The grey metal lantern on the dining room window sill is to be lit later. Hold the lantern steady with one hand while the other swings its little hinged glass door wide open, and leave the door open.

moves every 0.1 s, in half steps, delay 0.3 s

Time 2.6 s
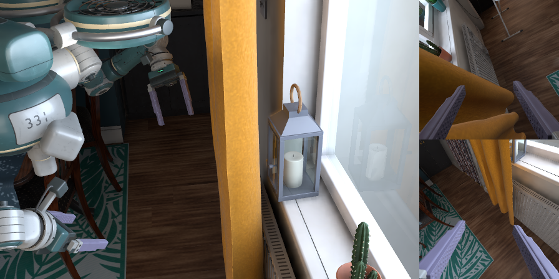C530 R432660439528565570578527444080e361630404 L470656545523574437408537510080e410641585

hold
R502502501501502503500 L502498490499504497500
R506502502505504504500 L503496475497510492500
R511504504508508507500 L508492456492518486500
R515506506511510511496 L512490440490524481496
R518510509513514516500 L521484418487528473500
R522510510516518519497 L529480396482530468493
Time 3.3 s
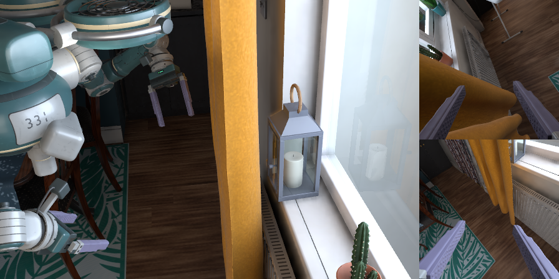C530 R434660439528564572575532442076e362631405 L471655540522571433411543517080e411642585

R523512513517522522500 L541476381482526463500
R527512514519524522497 L554474375481518461493
R527514514519526522500 L564474377483506459500
R527514514519526524497 L575474383483494459497
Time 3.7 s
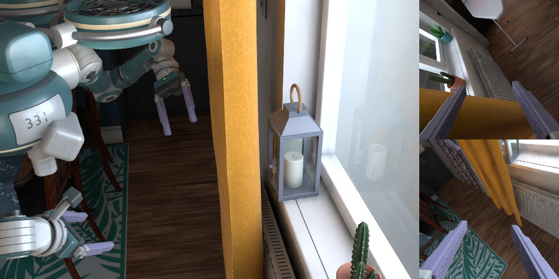C530 R437662441529560575564546438073e366632406 L477652522521560423425560526073e419646581

R526514516519526524500 L587472390488482459500
R527512519519528524497 L596472400492470460496e557528440
R525512518517528522500 L603474415495458464500e552536419
R525512518517528522497 L606474431496450466497e541544398
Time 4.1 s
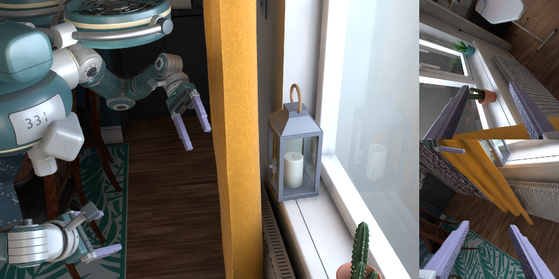C530 R443665444533555577544563436067e368635408 L491647498537545418444580519068e431650574

R525514518517530522500 L606476453500444468500
R526514521516530521496 L601480472503442471497
R526514523516532521500 L595484491505440476500
R527514523514532518497 L588486510506438479496
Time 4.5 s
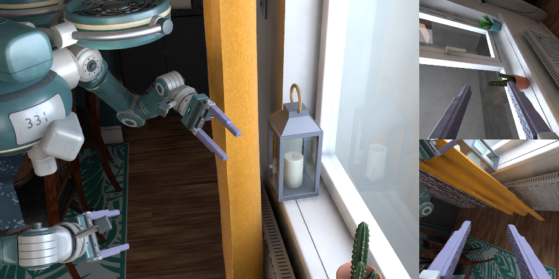C530 R448667448540551576520576438061e369637410 L511642484569531434461592503061e440657556

R528516521514534518500 L582490531509436482500e502504400
R530514522515534516496 L577494551510438485496
R531516525517536513500 L572498575511438487500
R534516524515536510496 L565502598511440487497
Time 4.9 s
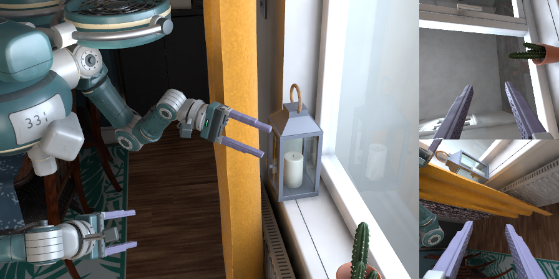C530 R453670452549550572497583445054e368640411 L529639485593521468476597494054e441661534

R536518522514536508500 L554506621512442490500e513490483
R539516521515538506496 L541510638513448494497e516492508
R543518523515538501500 L532512647511454498500e516496525
R545518523516538498496 L522516645508462501497e510498536
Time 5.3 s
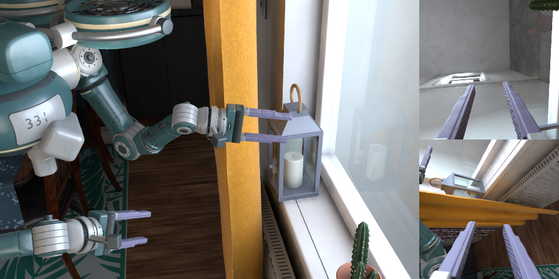C530 R460673457562547563478587457046e368643413 L542639502599513508487599495047e443659525

R550518521515536493500 L513516644507468503500
R554516521518536487497 L507516644507472505500
R554518516516532485500 L504514636504476506500
R551516513515528484500 L501514631503478508496
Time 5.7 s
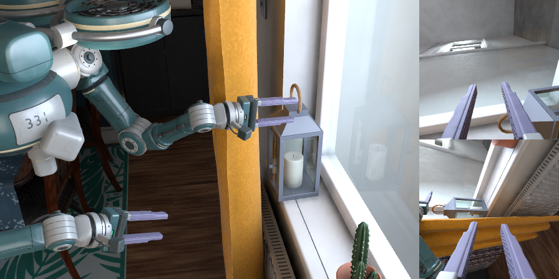C530 R469677461577540550470592473038e369648418 L547642531593511535489599498041e446658532

R546514509510522485500 L501514616502482507500e506494545
R540514509510518485497 L500512596500484506500e507494539
R532512506507512488500 L499510570498488506500
R523508502505508491500 L499508553498490506500
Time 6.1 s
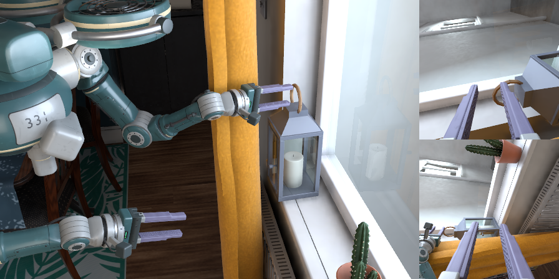C530 R480680465590525537477597489032e372655430 L548645559586515549484599499037e447658541

R513502499502504494500 L500504532
R505502498 L499502515
hold
R500502500
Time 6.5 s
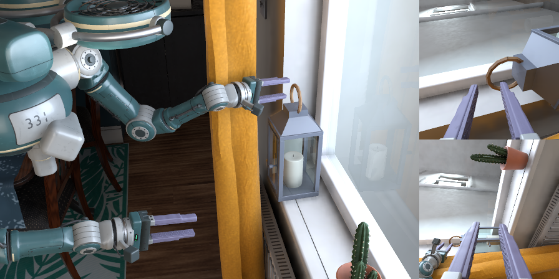C530 R484681466592519533482598494032e377654431 L548646568582517554481598497037e448657545

hold
hold
hold
hold
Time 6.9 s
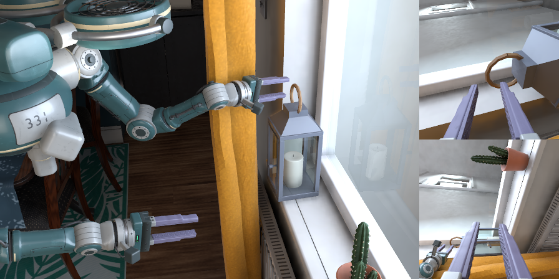C530 R484682465593519533483598494032e377654431 L547646569582517554481598497037e447657545

hold
hold
hold
hold
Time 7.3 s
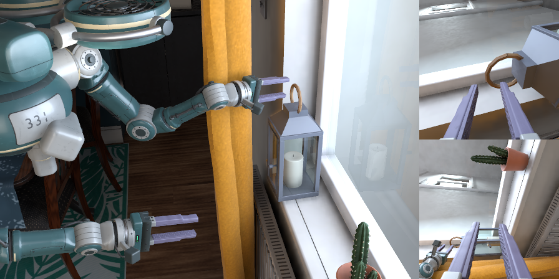C530 R484682465593519533482598494032e377654431 L547646569582517554481598497037e447657545

hold
hold
hold
hold
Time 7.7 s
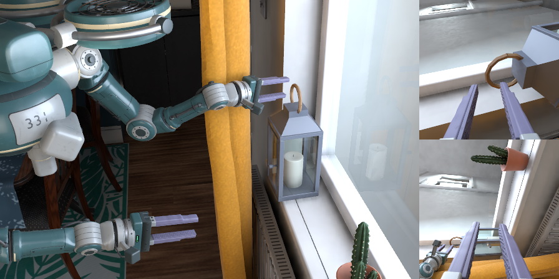C530 R484682465593519533482598494032e377654431 L547646569582517554481598497037e447657545

hold
hold
hold
hold
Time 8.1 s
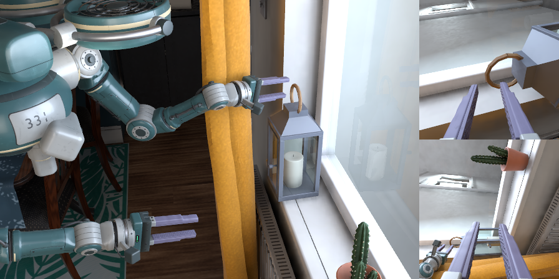C530 R484682465593519533482598494032e377654431 L547646569582517554481598497037e447657545

hold
hold
hold
hold
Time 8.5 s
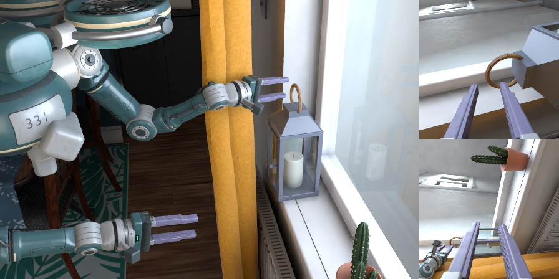C530 R484682465593519533482598494032e377654431 L547646569582517554481598497037e447657545

hold
hold
hold
hold
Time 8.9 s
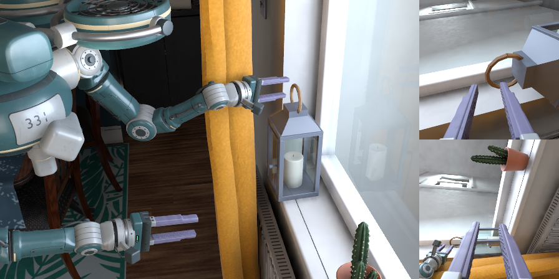C530 R484682465593519533482598494032e377654431 L547646569582517554481598497037e447657545

hold
hold
hold
hold
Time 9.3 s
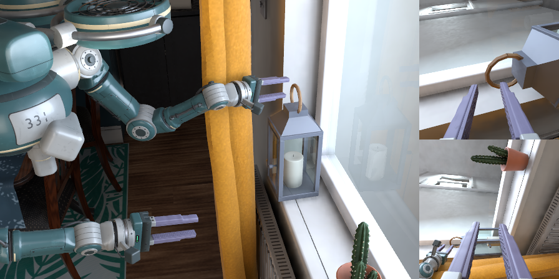C530 R484682465593519533482598494032e377654431 L547646569582517554481598497037e447657545

hold
hold
hold
L512502502502498501497
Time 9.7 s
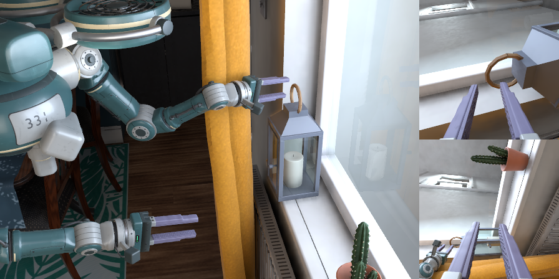C530 R484682465593519533482598494032e377654431 L547646569582517554481598497037e447657545

L525504507
L538506512
L543508516
L544510519
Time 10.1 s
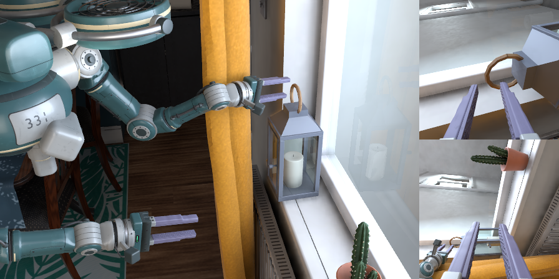C530 R484682465593519533482598494032e377654431 L550646569582517555481598497037e449656544

L539508521
L531508518
L524506516
hold
